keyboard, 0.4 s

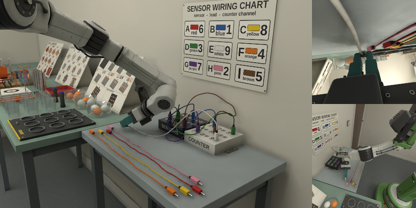R -127 384 1043, -72 56 41, -49 0 -87, 11. Base. Camera 418, 0 28 96, 100 0 0

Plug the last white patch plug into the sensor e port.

> d47 r79 s3 k8 q11 l19 x11
